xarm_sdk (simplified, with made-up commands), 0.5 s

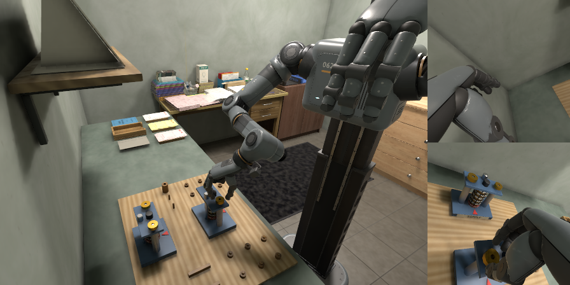R 520 -142 163, 1 1 -100, 61 -79 0, 31, tips 17 23 124, 26 71 125, 6 70 125, -13 40 67. L 579 179 587, 0 0 -100, -100 -1 0, 96, tips 17 13 122, 29 -106 123, 6 -107 125, -18 -107 121. Base. Camera 918 280 674, -57 -66 -48, -76 65 1
right.set_servo_cartesian([520.1, -141.5, 163.4, 179.9, -0.9, 37.8])
right.set_gripper_position(275)
right.move_thumb(16.7, 22.8, 123.8)
right.move_index(25.7, 70.5, 124.8)
right.move_middle(5.6, 70.2, 124.7)
right.move_ring(-13.1, 40.3, 66.7)
left.set_servo_cartesian([579.5, 178.9, 586.7, 179.8, 0.0, -89.6])
left.set_gripper_position(850)
left.move_thumb(16.9, 12.6, 122.0)
left.move_index(29.1, -106.0, 123.5)
left.move_middle(5.6, -106.9, 124.6)
left.move_ring(-18.0, -107.0, 121.0)
base.move(0.0, 0.0, 0.0)

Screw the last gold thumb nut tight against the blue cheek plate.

right.set_servo_cartesian([525.3, -144.0, 154.7, 179.9, -0.6, 82.6])
right.set_gripper_position(276)
right.move_thumb(16.6, 22.4, 123.6)
right.move_index(25.8, 70.4, 124.7)
right.move_middle(5.6, 70.3, 124.7)
right.move_ring(-13.4, 40.2, 67.0)
left.set_servo_cartesian([579.8, 179.3, 585.9, 179.7, 0.0, -89.6])
base.move(-0.1, 0.0, -0.1)
